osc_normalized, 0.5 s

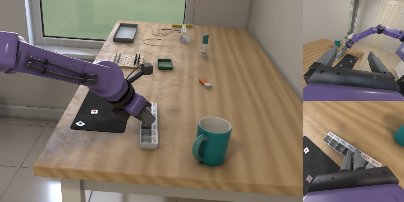R 718 -53 42, 53 42 -73, 62 -78 0, 10. L 516 325 301, 27 -96 -7, -96 -26 -2, 94. Camera 641 -847 499, 9 89 -45, 100 -8 6

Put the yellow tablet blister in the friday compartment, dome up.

[0.002, 0.000, -0.035, 0.000, 0.000, 0.000, 0.84, 0.000, 0.000, 0.000, 0.000, 0.000, 0.000, -1.00]
